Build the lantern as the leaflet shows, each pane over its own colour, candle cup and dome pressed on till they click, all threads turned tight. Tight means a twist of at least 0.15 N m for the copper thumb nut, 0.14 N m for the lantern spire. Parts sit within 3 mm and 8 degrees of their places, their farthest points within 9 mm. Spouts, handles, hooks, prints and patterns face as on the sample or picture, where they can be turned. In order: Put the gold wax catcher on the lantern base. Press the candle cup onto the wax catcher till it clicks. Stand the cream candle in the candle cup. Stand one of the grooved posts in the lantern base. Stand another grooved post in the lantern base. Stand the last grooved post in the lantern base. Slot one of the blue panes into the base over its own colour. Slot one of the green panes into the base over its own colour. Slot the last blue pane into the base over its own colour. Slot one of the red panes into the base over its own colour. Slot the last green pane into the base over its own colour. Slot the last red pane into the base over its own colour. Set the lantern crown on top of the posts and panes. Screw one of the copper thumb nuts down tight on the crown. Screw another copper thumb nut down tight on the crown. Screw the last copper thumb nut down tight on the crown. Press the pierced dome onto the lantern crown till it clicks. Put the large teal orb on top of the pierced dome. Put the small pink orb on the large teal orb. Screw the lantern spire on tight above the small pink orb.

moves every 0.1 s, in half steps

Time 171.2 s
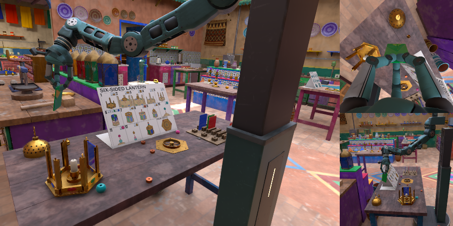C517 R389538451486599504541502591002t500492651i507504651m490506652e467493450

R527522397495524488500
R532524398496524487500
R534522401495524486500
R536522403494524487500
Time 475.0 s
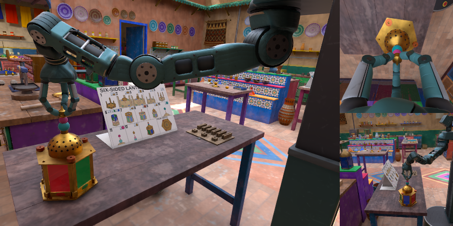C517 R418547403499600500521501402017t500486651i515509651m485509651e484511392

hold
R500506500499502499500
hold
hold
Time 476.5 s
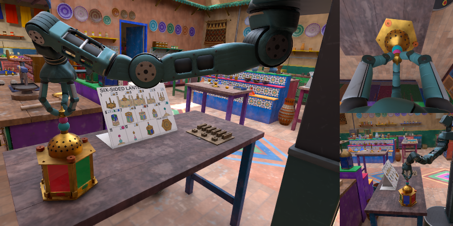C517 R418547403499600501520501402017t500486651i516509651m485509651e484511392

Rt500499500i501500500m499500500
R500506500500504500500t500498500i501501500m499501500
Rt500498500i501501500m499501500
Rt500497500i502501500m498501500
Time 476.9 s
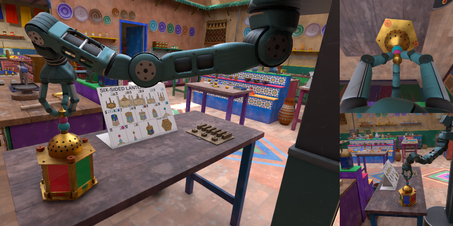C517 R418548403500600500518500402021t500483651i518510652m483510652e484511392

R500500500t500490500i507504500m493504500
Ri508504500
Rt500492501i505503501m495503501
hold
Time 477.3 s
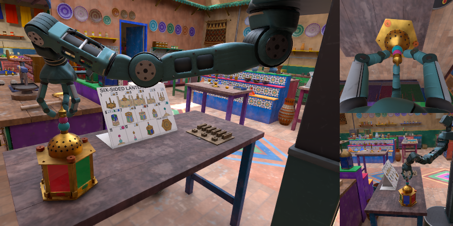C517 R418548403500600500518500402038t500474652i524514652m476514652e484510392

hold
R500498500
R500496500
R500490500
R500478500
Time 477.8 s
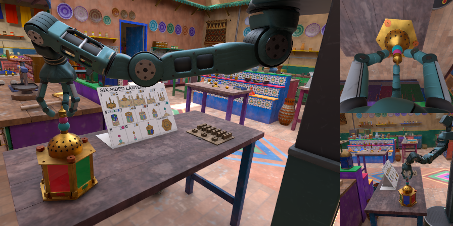C517 R418547403500600500518500402040t500472652i525514653m476514653e483510392

R500464500
R500452500
R500448500
R503454500
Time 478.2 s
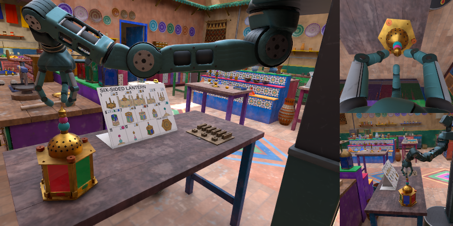C517 R417537403499600500518500402040t500472652i525514653m476514653e482503392

R503468500
R500480500
hold
hold
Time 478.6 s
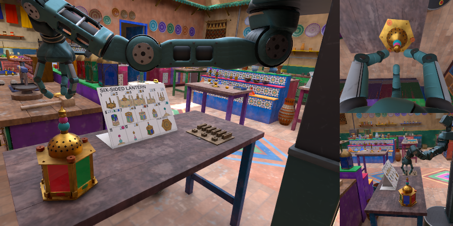C517 R418533403500600500518500402040t500472652i525514653m476514653e482500392

hold
R500490500t500495500i504502500m496502500
R500480500t500494500
R500466500m496502500
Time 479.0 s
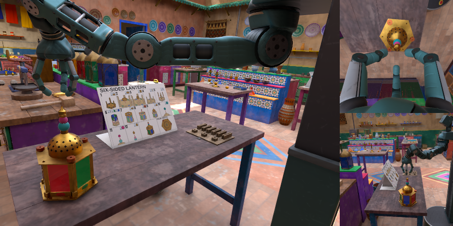C517 R418530403500600500518500402047t500468652i528516653m473516653e482498392

R501458501t500498500
R500460500
R500472500
hold
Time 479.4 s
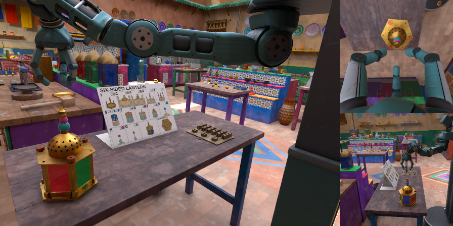C517 R418523403500600500518500402050t500467652i528516653m471517653e481492392

R500496500
hold
hold
hold
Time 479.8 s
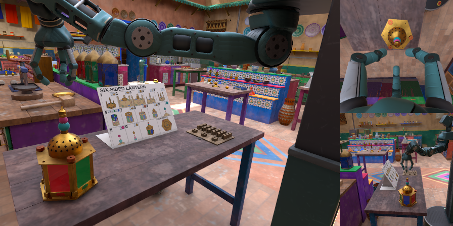C517 R418523403500600500518500402050t500467652i528516653m471517653e481491392

hold
hold
hold
hold
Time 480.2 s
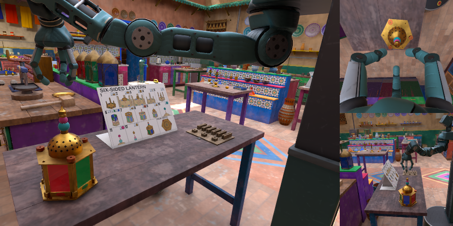C517 R418523403500600500518500402050t500467652i528516653m471517653e481491392

done
